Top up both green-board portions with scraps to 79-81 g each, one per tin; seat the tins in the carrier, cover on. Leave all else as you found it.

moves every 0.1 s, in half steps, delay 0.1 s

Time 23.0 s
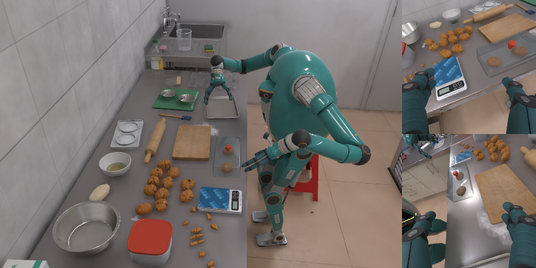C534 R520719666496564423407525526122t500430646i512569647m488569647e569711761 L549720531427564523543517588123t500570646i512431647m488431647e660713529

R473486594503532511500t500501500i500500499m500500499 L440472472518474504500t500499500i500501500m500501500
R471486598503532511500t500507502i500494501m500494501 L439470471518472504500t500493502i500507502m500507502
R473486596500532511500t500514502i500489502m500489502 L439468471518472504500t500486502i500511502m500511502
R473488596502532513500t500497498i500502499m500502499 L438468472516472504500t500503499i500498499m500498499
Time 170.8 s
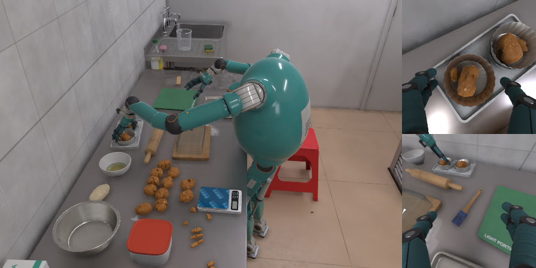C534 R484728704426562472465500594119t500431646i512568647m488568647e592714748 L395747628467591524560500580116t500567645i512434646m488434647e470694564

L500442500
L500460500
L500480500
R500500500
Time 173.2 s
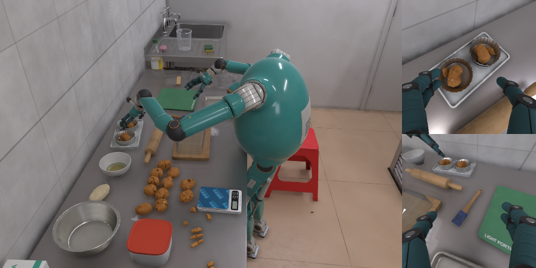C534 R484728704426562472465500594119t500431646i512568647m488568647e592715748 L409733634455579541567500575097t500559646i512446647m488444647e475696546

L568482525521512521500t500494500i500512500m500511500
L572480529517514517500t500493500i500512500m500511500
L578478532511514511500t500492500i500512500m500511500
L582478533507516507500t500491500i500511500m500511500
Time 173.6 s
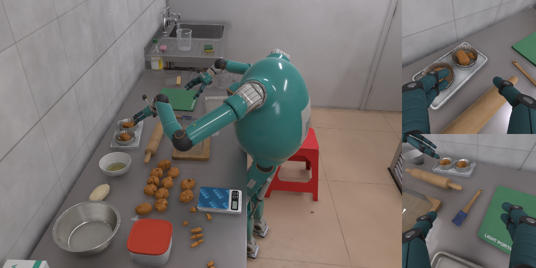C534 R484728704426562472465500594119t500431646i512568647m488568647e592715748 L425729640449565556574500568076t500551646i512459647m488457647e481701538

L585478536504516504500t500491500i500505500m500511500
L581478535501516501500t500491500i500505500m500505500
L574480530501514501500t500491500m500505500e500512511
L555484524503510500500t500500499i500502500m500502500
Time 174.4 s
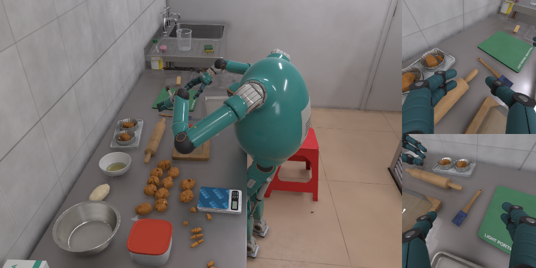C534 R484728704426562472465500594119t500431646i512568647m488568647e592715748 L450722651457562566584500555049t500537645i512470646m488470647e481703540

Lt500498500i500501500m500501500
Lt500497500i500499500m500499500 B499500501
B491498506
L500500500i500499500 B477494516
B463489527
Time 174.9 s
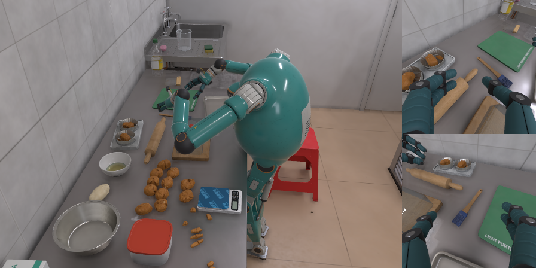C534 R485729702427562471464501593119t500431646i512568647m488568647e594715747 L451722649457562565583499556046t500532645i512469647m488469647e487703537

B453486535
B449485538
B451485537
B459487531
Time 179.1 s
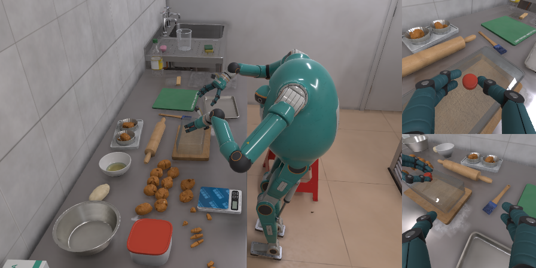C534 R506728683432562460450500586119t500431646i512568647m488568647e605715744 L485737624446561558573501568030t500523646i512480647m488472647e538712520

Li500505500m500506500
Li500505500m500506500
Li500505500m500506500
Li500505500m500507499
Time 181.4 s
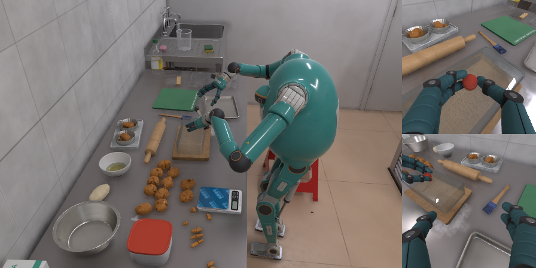C534 R506728683432562460450500586119t500431646i512568647m488568647e605715744 L485736624446562557573500568017t500521645i512489646m488486646e537711520

L500442500t500480492i500516493m500517493
L500432500
L500426500
L500438500
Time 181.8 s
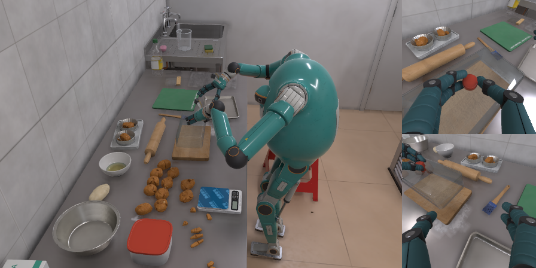C534 R506728683432562460450500586119t500431646i512568647m488568647e605714744 L485722624446562558573500568017t500521645i512489646m488486646e532704520

L500456500
L500478500
hold
L500500500
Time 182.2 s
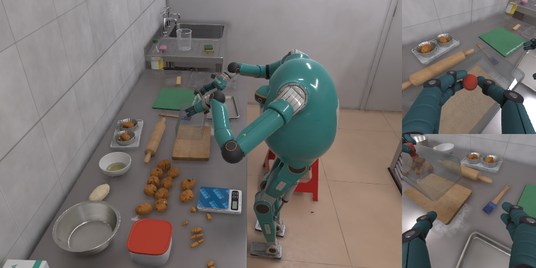C534 R506728683432562460450500586119t500431646i512568647m488568647e605715744 L485714624446562558573500568017t500521645i512489646m488486646e530700520

hold
B501500500
B509502500
B523504500
B538507500
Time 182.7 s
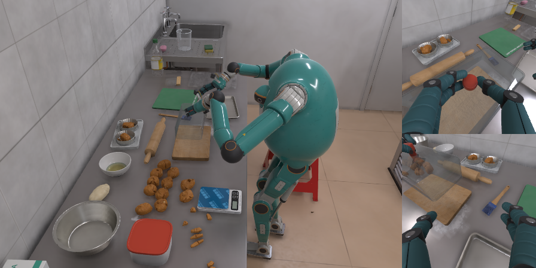C534 R503728683432561460450500586119t500431646i512568647m488568647e601715745 L482713625446561558573500568017t500521645i512489646m488486646e525700521

B548509500
B553510500
B550509500
B542507500
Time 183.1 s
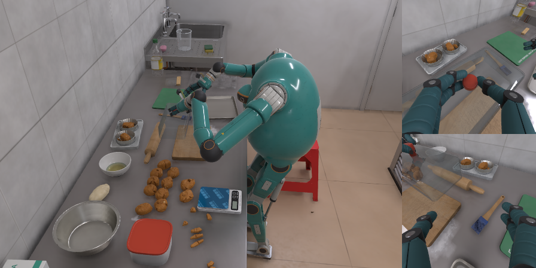C534 R479728686432562460450500586119t500431646i512568647m488568647e579715747 L458714627446562558573500568017t500521645i512489646m488486646e503700523

B529505500
B513503500
hold
hold
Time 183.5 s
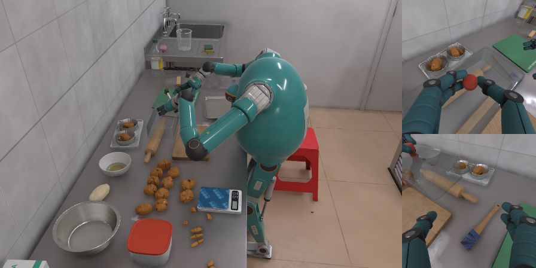C534 R471729686432562460450500586119t500431646i512568647m488568647e570714748 L450715628447562558573500568017t500521645i512489646m488486646e495700524

hold
hold
hold
hold
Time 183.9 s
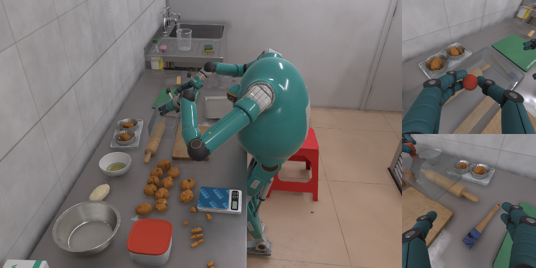C534 R472728686432562460450500586119t500431646i512568647m488568647e571715748 L450714628446562558573500568017t500521645i512489646m488486646e495700524

hold
hold
hold
L482500504
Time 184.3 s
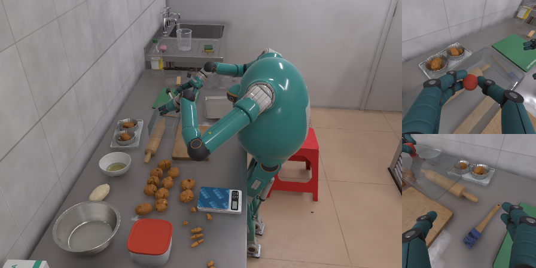C534 R472728686432562460450500586119t500431646i512568647m488568647e571715748 L451714628446562558573500568017t500521645i512489646m488486646e495700524

L461498512500498500500
L437498519500496500500
L418500523500494500500
L410500526500494500500
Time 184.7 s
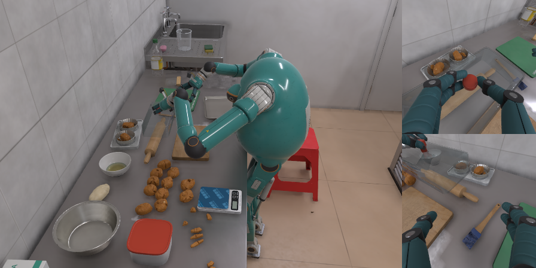C534 R472728686432562460450500586119t500431646i512568647m488568647e571715748 L437714632445562556571500570017t500521645i512489646m488486646e491700531

L407500526500494500500
L405498528500494500500
L405500528500494500500
L405506528501492501500t500480491m500516494
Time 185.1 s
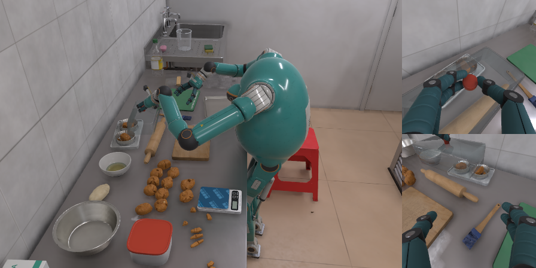C534 R472728686432562460450500586119t500431646i512568647m488568647e571715748 L417714638443562554568499573017t500521645i512489646m488486646e484698543

L407516526501492501500
L415528523500494500500
L428534519500494500500
L449532515
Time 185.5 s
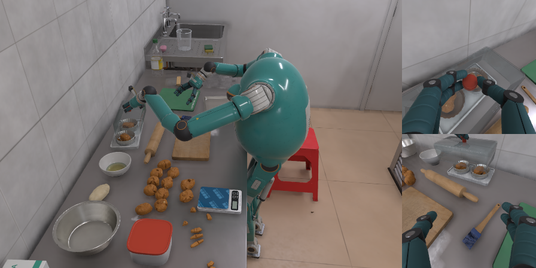C534 R472728686432562460450500586119t500431646i512568647m488568647e571715748 L398720643441562551564499576017t500521645i512489646m488485647e480696557

L468524510
L484510504500498503500
hold
L501500499
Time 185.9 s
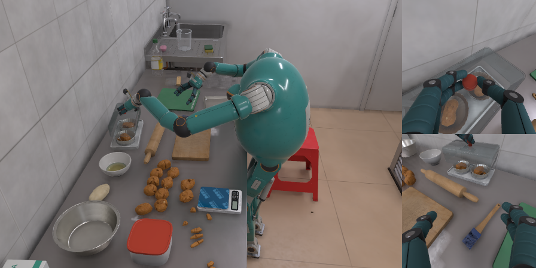C534 R472728686432562460450500586119t500431646i512568647m488568647e571715748 L394723645439561550564500577017t500521645i512489646m488485647e479697561

hold
hold
hold
L501514499500498500500
L503528497501496501500
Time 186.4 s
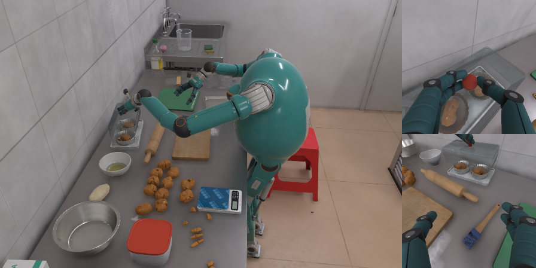C534 R472728686432562460450500586119t500431646i512568647m488568647e571714748 L394724644439561550563500577017t500521645i512489646m488485647e480697560

L501542499
L500544500
L500540500
L500530500
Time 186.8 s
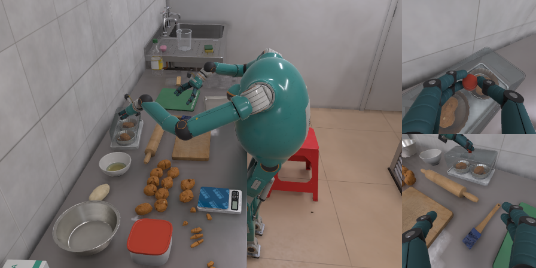C534 R472728686432562460450500586119t500431646i512568647m488568647e571715748 L394733644438561550562500578017t500521645i512489646m488485647e481702561

L500514500
hold
hold
L501508499
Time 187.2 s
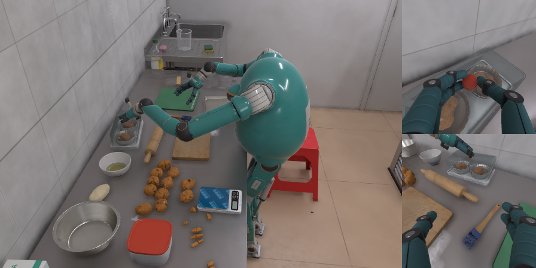C534 R472728686432562460450500586119t500431646i512568647m488568647e571714748 L394736644438561550562500578017t500521645i512489646m488485647e482702561

L504518499499500499500
L503522500
L500516500
L500508500
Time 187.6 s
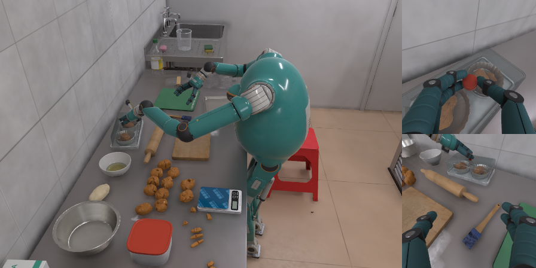C534 R472728686432562460450500586119t500431646i512568647m488568647e571715748 L394739644438561549562500578017t500521645i512489646m488485647e482704562

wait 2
L500504500t500490497i500508497m500508498
Lt500500501i500501500m500501500
Lt500501500i500499500m500498500
Lt500502500i500497500m500497500
Lt500503499i500496500m500496500
Lt500508500i500487500m500488500
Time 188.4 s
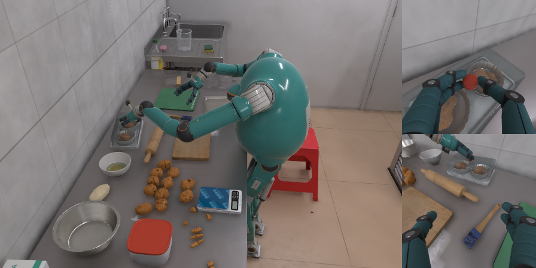C534 R472728686432562460450500586119t500431646i512568647m488568647e571715748 L394740644438561549562500578021t500524645i512486647m488484646e482704562

Lt500513500i500481500m500481500
Lt500508500i500485500m500479500
Lt500502500m500481500
Lm500486500
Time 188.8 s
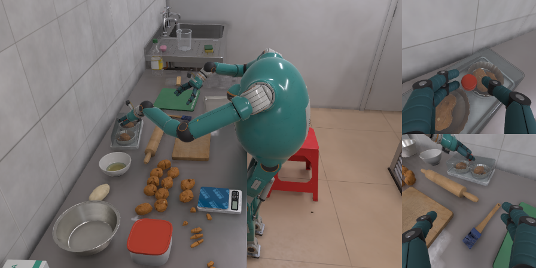C534 R472728686432562460450500586119t500431646i512568647m488568647e571715748 L394740644438561549562500578047t500534645i512470647m488470646e482704562

L501494496
L507474493m500495501
L515452487t500510501i500490500m500493501e501494476
L527442479t500512500i500488500m500496501
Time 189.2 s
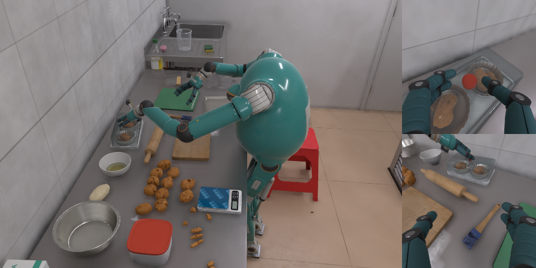C534 R472728686432562460450500586119t500431646i512568647m488568647e571714748 L395736643438561549562500578051t500532645i512469647m488459646e482703559

L538442470m500498500
L546440461m500501500
L545448463
L535462473
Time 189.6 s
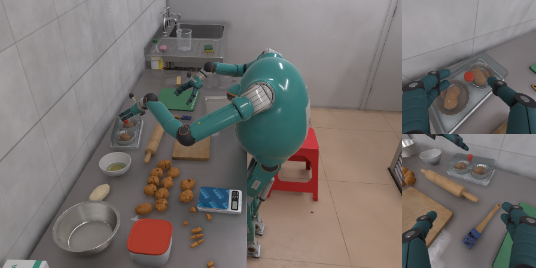C534 R472728686432562460450500586119t500431646i512568647m488568647e571714748 L404723636438561549562500578070t500544645i512457647m488456646e484700547

L521480484
L508492494
hold
hold
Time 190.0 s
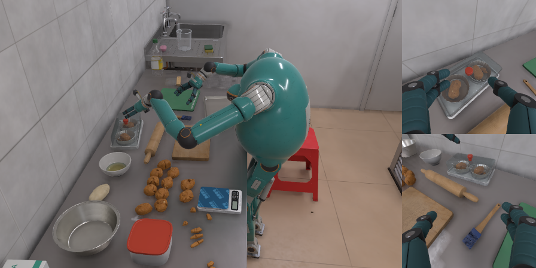C534 R472728686432562460450500586119t500431646i512568647m488568647e571714748 L408719633438561549562500578070t500544645i512457647m488457647e485699543

hold
hold
hold
hold
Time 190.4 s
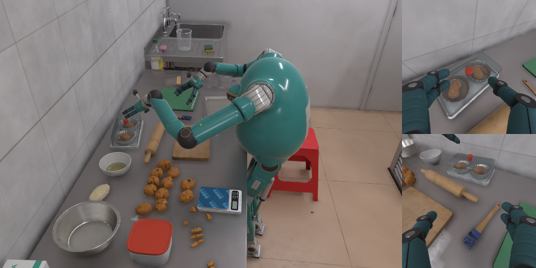C534 R472728686432562460450500586119t500431646i512568647m488568647e571714748 L408719633438561549562500578070t500544645i512457647m488457647e484699544

hold
hold
hold
hold
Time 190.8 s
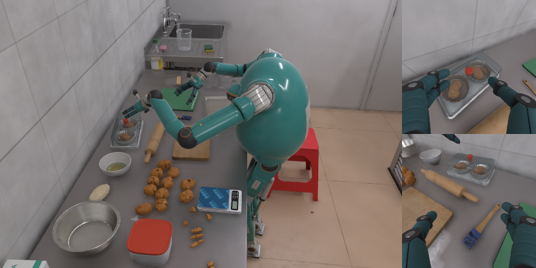C534 R472728686432562460450500586119t500431646i512568647m488568647e571714748 L408719633438561549562500578070t500544645i512457647m488457647e484699544

done
